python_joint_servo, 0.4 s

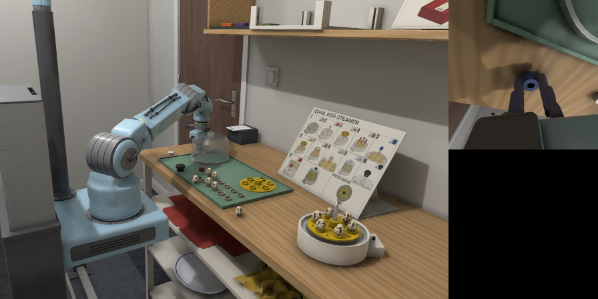R joints -30 70 29 45 -53 83 86, 600 451 19, -1 0 -100, -85 -53 0, 22. Torso joints 524. Base. Camera -208 -975 514, 53 80 -30, 84 -54 4
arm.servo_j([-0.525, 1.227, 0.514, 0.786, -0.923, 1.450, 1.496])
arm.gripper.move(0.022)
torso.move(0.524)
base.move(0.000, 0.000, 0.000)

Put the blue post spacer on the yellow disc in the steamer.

arm.servo_j([-0.526, 1.213, 0.512, 0.787, -0.921, 1.465, 1.488])
arm.gripper.move(0.018)
